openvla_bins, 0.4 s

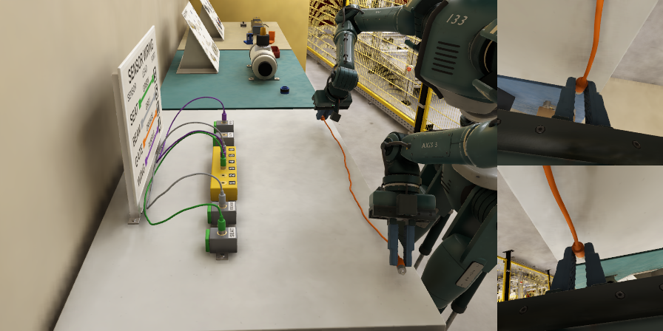R 242 -164 1493, -16 40 90, -98 5 -20, 14. L 276 171 827, -9 97 -22, 99 7 -8, 13. Base. Camera 568, 0 -89 -45

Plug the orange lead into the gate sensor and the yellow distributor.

94 80 100 85 147 167 0 92 72 114 167 87 138 0 128 128 128
